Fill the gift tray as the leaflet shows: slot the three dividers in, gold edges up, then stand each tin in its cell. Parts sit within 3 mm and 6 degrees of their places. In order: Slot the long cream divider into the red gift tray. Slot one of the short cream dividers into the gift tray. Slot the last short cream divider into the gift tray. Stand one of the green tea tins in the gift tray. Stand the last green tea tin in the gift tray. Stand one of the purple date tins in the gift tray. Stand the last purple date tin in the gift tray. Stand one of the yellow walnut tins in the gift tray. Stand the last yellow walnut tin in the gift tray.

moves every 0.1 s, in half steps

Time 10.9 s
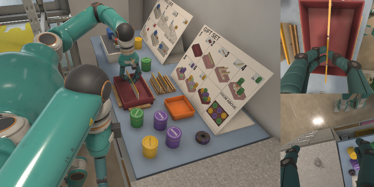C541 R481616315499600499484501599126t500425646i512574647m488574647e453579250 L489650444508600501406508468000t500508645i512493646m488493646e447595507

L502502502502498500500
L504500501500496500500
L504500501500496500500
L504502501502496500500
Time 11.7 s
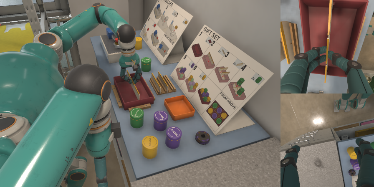C541 R481616315499600499484501599126t500425646i512574647m488574647e453579250 L490651444507600503406508466000t500508645i512494646m488493646e449596506

L499504496
L498500498500502500500
hold
hold
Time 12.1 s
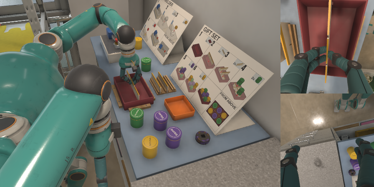C541 R481616315499600499484501599126t500425646i512574647m488574647e453579250 L490651444507600504406508468000t500508645i512493646m488493646e450596506

L500508500
L500516502498500500500
L500520502
L500520500
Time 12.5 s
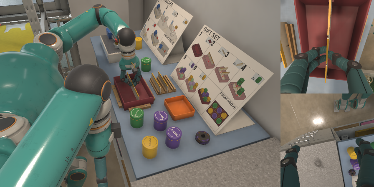C541 R481616315499600499484501599126t500425646i512574647m488574647e453579250 L490654444507600503406508467000t500508645i512493646m488493646e449597507

L500520498
L500520500
L500516500
L500510500e500498500
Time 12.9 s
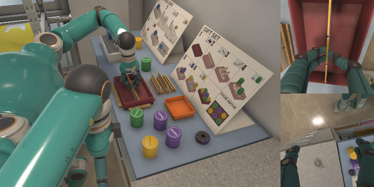C541 R481616315499600499484501599126t500425646i512574647m488574647e453579250 L490658444507600503406508467000t500508645i512493646m488493646e449599507

hold
L500504500
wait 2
L500502500t500490495i500509496m500509496
Lt500501500i500501500m500501500
Lt500502500i500499500m500499500
